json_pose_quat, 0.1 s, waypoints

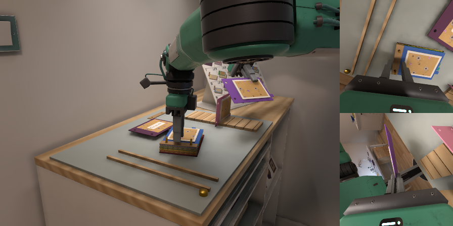R 419 59 180, -69 43 -58, 51 -28 -81, 4. L 495 379 65, 1 1 -100, 41 -91 -1, 27. Base. Camera 94 936 335, 59 -76 -29, -79 -61 0
{"right": {"position": [0.419, 0.059, 0.180], "rotation": [0.404, -0.771, -0.441, 0.216], "gripper": 0.004}, "left": {"position": [0.495, 0.379, 0.065], "rotation": [0.005, -0.978, -0.208, -0.005], "gripper": 0.027}, "base": [0.000, 0.000, 0.000]}

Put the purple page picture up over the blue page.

{"right": {"rotation": [0.405, -0.771, -0.442, 0.214], "gripper": 0.000}, "left": {"position": [0.495, 0.379, 0.077]}, "base": [0.000, -0.001, 0.000]}
